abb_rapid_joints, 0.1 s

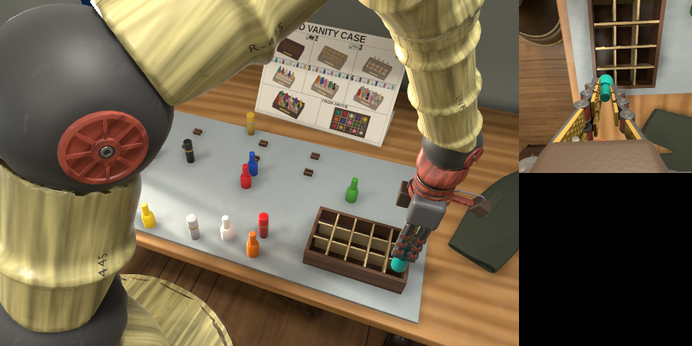R joints 32 24 35 90 0 31 -128, 503 -296 141, 0 0 -100, 99 11 0, 14. Torso joints 315. Base. Camera -22 -247 820, 61 32 -72, 45 -89 -1
MoveAbsJ [32.1,23.8,34.7,90.3,-0.1,30.9,-128.1], vmax, fine, tool0;
g_MoveTo 14.4;
Set_torso [315.4];
Set_base [0.0,0.0,0.0];

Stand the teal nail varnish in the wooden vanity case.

MoveAbsJ [31.9,24.5,35.0,90.0,0.0,30.1,-127.9], vmax, fine, tool0;
g_MoveTo 0.0;
Set_base [0.1,0.0,0.0];
